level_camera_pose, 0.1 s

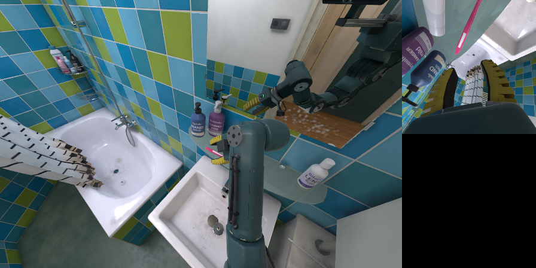R 50 402 305, -42 81 41, 7 48 -87, 51. Base. Head -25 45. Camera 1647, 0 71 71, 100 0 0
R513601326458581541507548413051 B500500500 E500500

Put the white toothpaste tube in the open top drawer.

R521600333457581541484538409050
